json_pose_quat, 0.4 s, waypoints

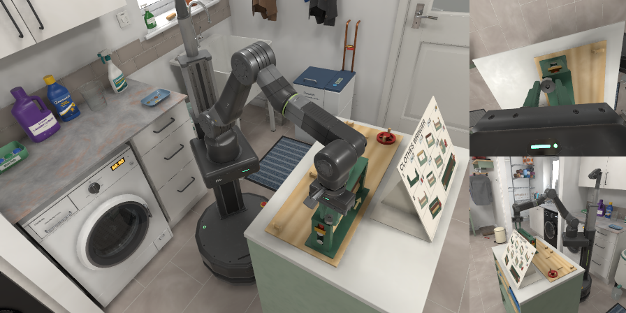R 668 157 188, 0 0 -100, -90 -44 0, 29. Base. Camera 1128 -175 937, -74 15 -66, 33 93 -15
{"arm": {"position": [0.668, 0.157, 0.188], "rotation": [0.002, -0.847, 0.531, 0.001], "gripper": 0.029}, "base": [0.000, 0.000, 0.000]}

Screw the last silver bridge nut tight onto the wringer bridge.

{"arm": {"position": [0.667, 0.156, 0.188], "rotation": [0.001, -0.545, 0.838, 0.004], "gripper": 0.000}, "base": [0.000, 0.000, -0.001]}
